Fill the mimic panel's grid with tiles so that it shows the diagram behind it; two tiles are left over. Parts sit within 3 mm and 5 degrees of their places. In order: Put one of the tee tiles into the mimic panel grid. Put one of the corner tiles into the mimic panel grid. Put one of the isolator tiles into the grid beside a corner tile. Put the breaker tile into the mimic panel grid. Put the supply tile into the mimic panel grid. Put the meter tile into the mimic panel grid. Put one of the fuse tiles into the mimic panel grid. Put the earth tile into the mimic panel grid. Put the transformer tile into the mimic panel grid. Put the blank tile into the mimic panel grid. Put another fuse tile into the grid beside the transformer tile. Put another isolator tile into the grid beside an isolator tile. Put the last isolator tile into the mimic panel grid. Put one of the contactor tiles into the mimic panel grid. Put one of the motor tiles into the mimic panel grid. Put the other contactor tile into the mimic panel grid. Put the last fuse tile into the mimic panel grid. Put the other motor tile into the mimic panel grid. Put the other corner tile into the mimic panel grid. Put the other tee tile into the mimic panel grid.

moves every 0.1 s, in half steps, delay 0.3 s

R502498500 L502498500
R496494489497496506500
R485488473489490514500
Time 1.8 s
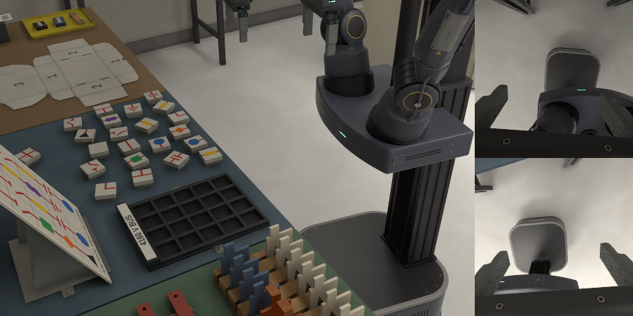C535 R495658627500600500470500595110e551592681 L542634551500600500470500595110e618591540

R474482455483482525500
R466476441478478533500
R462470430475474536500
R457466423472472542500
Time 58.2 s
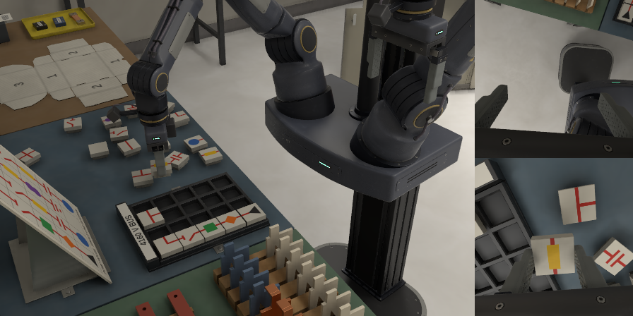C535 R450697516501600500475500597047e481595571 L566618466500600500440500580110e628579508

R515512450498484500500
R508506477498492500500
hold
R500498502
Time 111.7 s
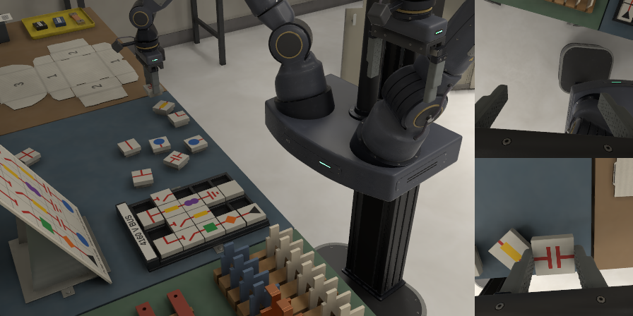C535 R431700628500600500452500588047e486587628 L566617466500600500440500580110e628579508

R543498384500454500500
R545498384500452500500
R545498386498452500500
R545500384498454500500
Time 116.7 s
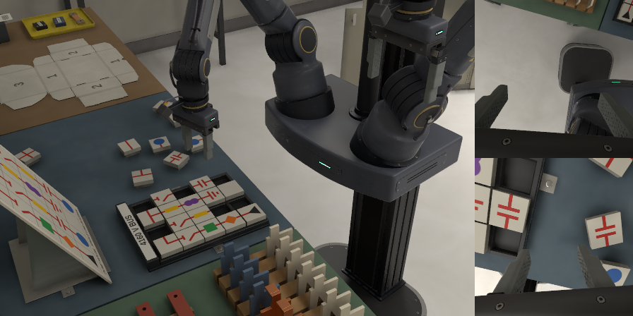C535 R470697540500600500437500578057e488582593 L566618466500600500440500580110e628579508

R495500552500590500500
R495498550500588500500
R495500550500590500500
R495506550502590500500
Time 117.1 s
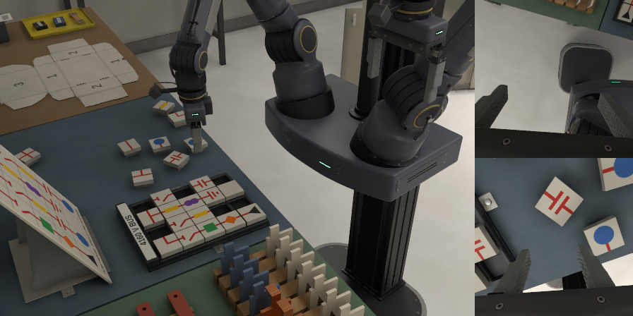C535 R468697550500600499500501600057e492579597 L566618466500600500440500580110e628579508

R496510546502580500500
R495516540500570500500
R496518532500554500500
R498518522500538500500
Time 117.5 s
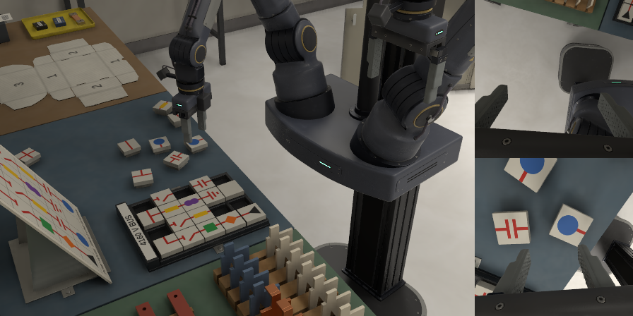C535 R467698561500600500561500579057e496578599 L566618466500600500440500580110e628579508

R500512512500520500500
hold
hold
hold
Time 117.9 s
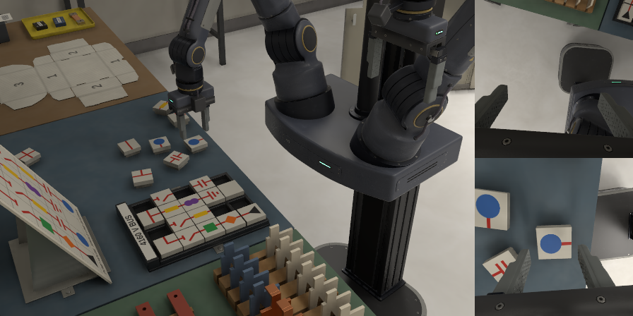C535 R466702566500600500586500552057e495578598 L566618466500600500440500580110e628579508

hold
hold
R502498498
hold
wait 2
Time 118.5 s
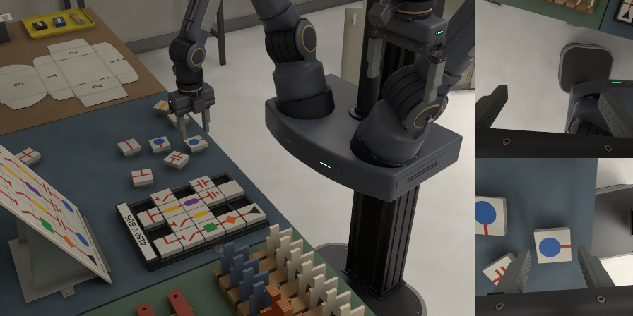C535 R466702566500600500586500551057e495578598 L566618466500600500440500580110e628579508

R500524502
R500546502500500500484
R502540502
R502518502500500500480
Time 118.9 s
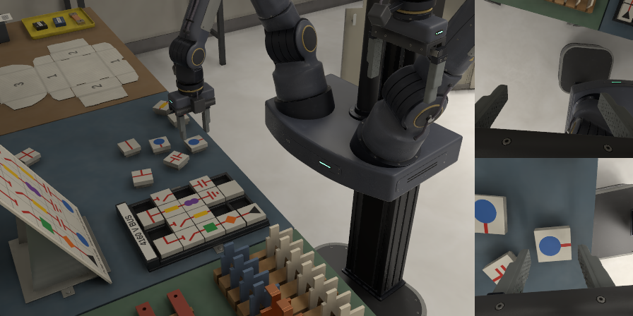C535 R466704566500600500586500551057e494579596 L566617466500600500440500580110e628579508

R502506502
hold
hold
R502496502
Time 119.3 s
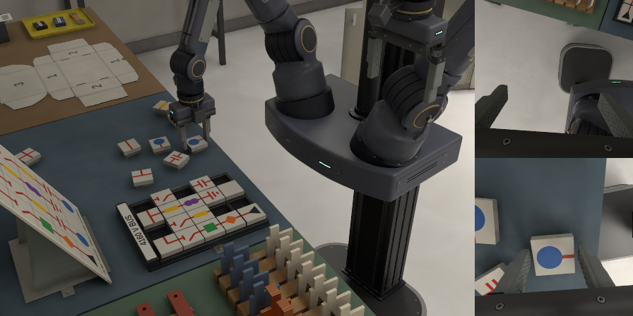C535 R466710566500600500586500551048e490581592 L566618466500600500440500580110e628579508

R502478502
R502458500
R505452493500490500500
R509456483500476500500
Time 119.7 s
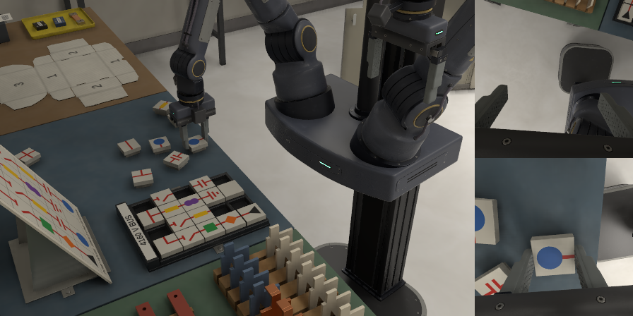C535 R466708566500600500586500551047e491580593 L566618466500600500440500580110e628579508

R515464470500456500500
R520470459500440500500
R526484448500426500500
R529494438498416500500
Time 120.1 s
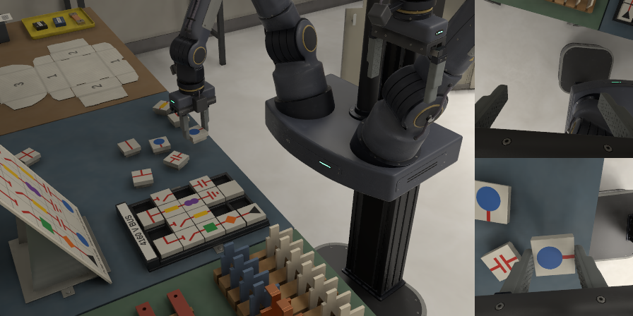C535 R467699562500600500575500566047e497577599 L566618466500600500440500580110e628579508

R530500436498414500500
R530498436500410500500
R532498437500410500500e478514474
R532498437498410500500
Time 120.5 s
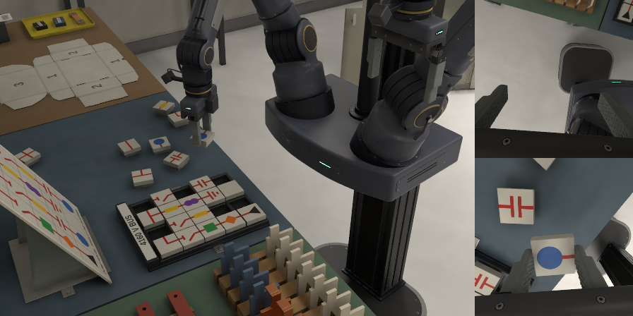C535 R473697550500600500525500597047e495578595 L566618466500600500440500580110e628579508

R529500438498412500500
R529500438500412500500
R532500437500410500500
R532498435500410500500
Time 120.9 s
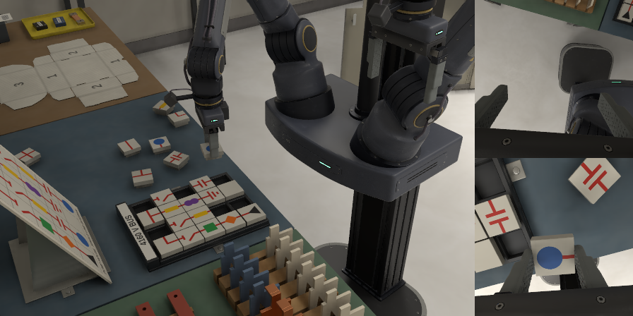C535 R479696537500600500466500594047e492580591 L566618466500600500440500580110e628579508

R530498436498410500500
R530498436498408500500
R532500437498410500500
R531504439500414500500
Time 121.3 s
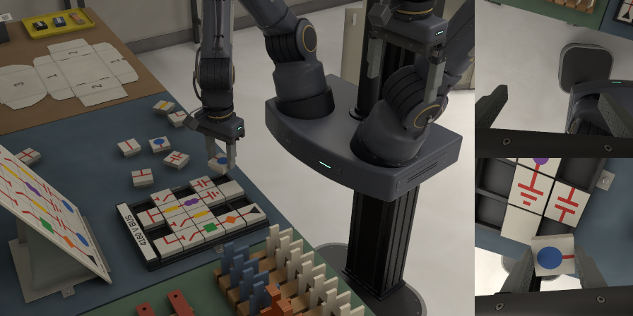C535 R486697521500600500411500545047e487586580 L566618465500600500440500580110e628579508

R527508442500418500500
R523510449498428500500
R519512463498446500500
R512512478498464502500
